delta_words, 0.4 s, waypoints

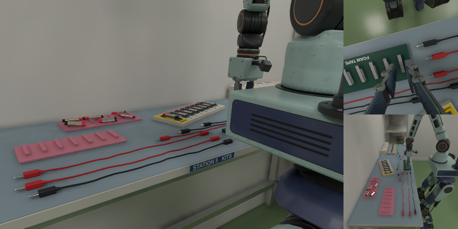R 224 221 785, 0 100 0, -80 0 -60, 20. Base. Camera 284, 1 27 96, 100 -4 0

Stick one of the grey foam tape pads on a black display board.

R left 2 down 22 B500500500
